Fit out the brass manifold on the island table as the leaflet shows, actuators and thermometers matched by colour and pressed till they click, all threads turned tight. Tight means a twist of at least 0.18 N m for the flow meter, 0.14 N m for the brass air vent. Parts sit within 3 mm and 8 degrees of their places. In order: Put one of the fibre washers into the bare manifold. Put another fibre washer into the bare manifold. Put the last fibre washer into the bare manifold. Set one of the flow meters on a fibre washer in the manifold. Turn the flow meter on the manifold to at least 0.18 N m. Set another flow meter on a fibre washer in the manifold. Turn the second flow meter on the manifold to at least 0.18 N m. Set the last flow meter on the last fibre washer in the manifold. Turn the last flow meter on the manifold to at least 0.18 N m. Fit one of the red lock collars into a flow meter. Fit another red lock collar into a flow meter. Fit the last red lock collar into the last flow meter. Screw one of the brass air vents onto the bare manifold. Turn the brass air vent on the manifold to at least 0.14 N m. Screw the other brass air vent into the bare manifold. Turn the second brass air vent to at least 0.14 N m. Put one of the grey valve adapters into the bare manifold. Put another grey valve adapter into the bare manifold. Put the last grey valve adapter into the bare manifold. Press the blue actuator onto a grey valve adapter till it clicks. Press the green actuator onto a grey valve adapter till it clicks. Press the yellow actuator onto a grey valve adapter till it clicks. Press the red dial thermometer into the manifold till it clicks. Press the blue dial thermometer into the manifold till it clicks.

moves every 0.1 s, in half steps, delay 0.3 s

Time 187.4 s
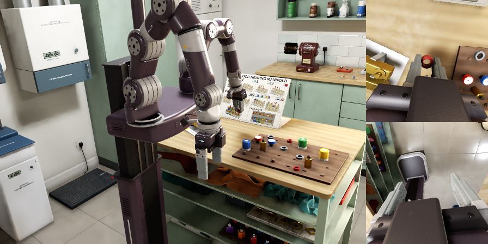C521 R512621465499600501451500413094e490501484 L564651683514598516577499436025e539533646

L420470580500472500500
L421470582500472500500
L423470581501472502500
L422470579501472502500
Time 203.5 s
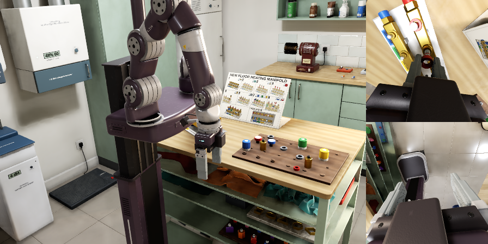C521 R512621465500600500451500413094e490501484 L514643730501600507600500494025e510549668

L502498496
L502498496
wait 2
L501500497
L501506497
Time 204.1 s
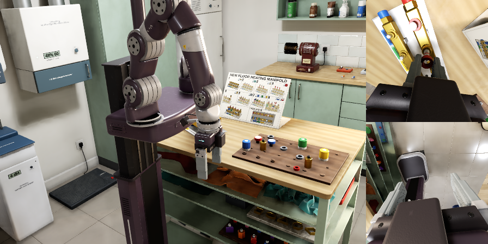C521 R512621465500600500451500413094e490501484 L514643730501600507600499494025e510548668

L502508499
L502506499
L501504497
L499504498
L499504498
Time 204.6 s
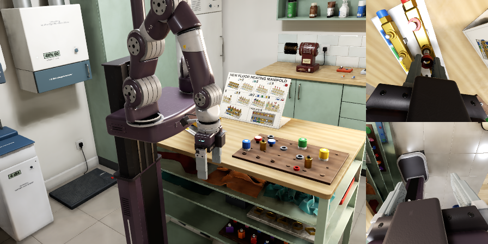C521 R512621465500600500451500413094e490501484 L514645730501600507600499494025e510550668

L501504497
L501506497
L501510497
L501516497
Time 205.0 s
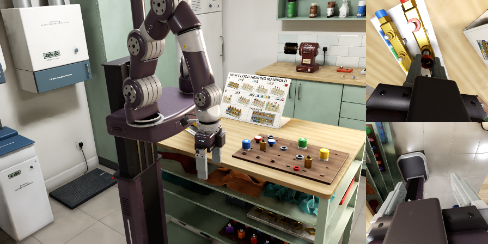C521 R512621465500600500451500413094e490501484 L514646730501600507600500494025e510551668

L501520497
L502518499500498500500
L502510499
L502508499
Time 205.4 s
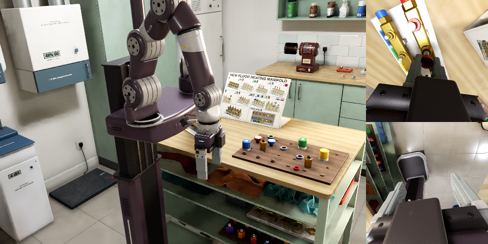C521 R511621465500600500451500413094e490501484 L514648730501600507600500494025e510552668

L502508499
L502510499
L500510500
L500510500
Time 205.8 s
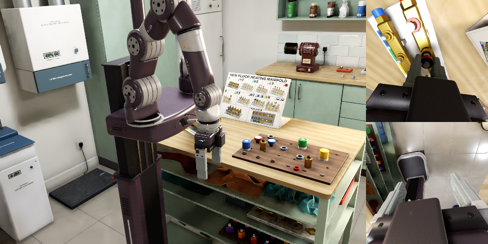C521 R511621465500600500451500413094e490501484 L514650730501600507600500495025e511555669

L502510499
L502508499
L502508499
L502510499
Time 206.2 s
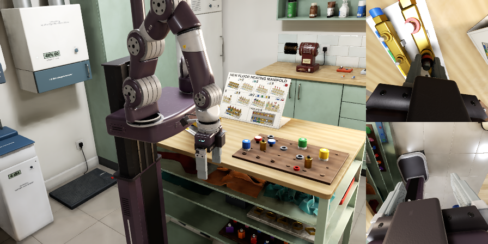C521 R512621465500600500451500413094e490501484 L514653730501600507600500495025e511557669

L502510499
L502508499
L502504499
hold
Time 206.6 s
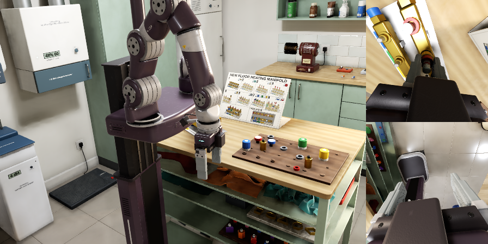C521 R511621465500600500451500413094e490501484 L514655730500600507600500495025e511558670

hold
L502500499500500500514
L502498499
hold
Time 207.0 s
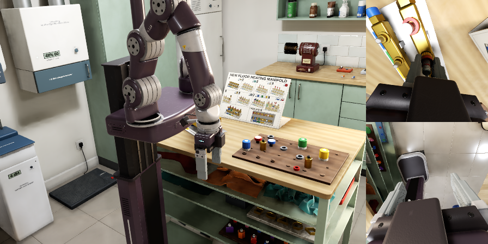C521 R511621465500600500451500413094e490501484 L514656730501600507600500495025e511559670

L499494498
L498494497
hold
hold
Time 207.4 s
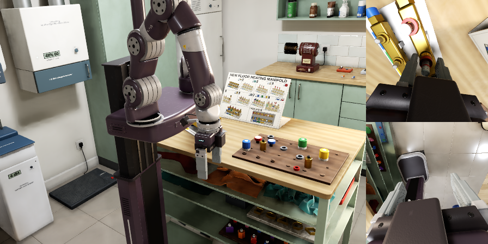C521 R512621465499600500451500413094e490501484 L515656731500600507600500495039e511558670

hold
L501476497500502500500
L504454491500504500500
L516436469500508500500
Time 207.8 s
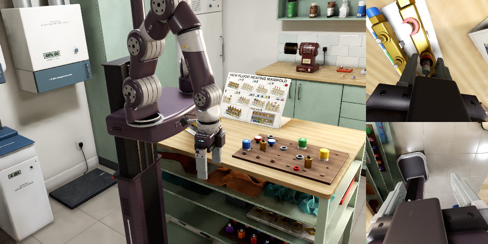C521 R512621465500600500451500413094e490501484 L514656730501600507600500495039e511558670

L530432446498514501500
L542446424498520501500
L550468410497522499500
L554484405497524499500
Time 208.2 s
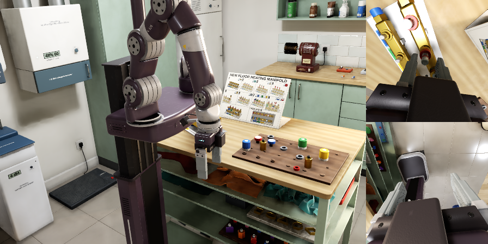C521 R511621465500600500451500413094e490501484 L517646726501600508600500490039e512544665

L556492404497524499500
L556496401496526500500
L555500402496528500500
L555502402498528501500
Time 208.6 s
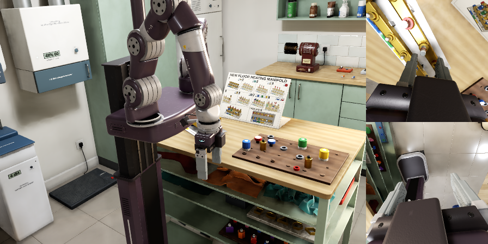C521 R512621465499600500451500413094e490501484 L529639705502600507596500471039e519530656

L555504402498528501500
L555508402497530499500
L556510404497532499500
L556512404497532499500
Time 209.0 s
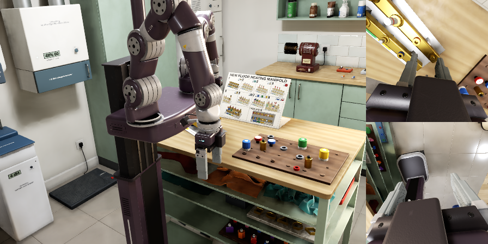C521 R512621465499600500451500413094e490501484 L539640688502600506589501455039e526524646

L555514402497532499500
L553518403497532499500
L553520403497532499500
L554520405497534499500
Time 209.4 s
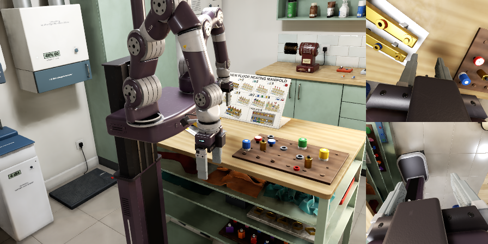C521 R512621465499600500451500413094e490501484 L553643665503600504574501433039e535522638

L556520404497534499500
L555522402498534501500
L553522403498534501500
L554522405497532499500
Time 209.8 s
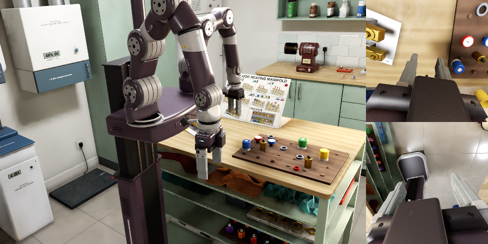C521 R512621465499600500451500413094e490501484 L564647645503600503556501417039e546523628

L553522403497532499500
L553520403497532499500
L553520403497532499500
L551522405498532501500
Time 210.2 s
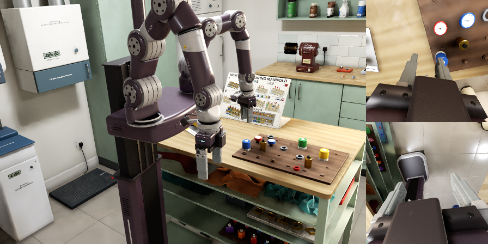C521 R512621465499600500451500413094e490501484 L576652625502600502534501406039e557527616

L553522403498530501500
L553522403497528499500
L551522405497528499500
L550520406497528499500
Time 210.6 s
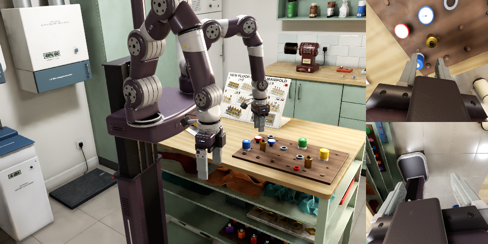C521 R512621465499600500451500413094e490501484 L586656607501600501514501401039e566533601

L551520405497526499500
L551522405497526499500
L552524406497524499500
L551526407499522498500
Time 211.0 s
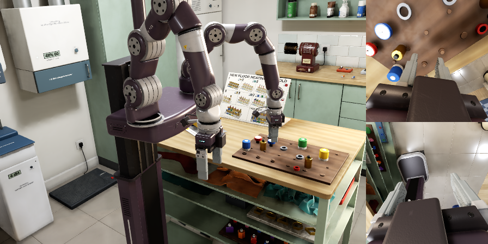C521 R512621465499600500451500413094e490501484 L599662585500600501492501400039e572540587

L548528414500518500500
L536530433498514501500
L523528457497510499500
L511516479
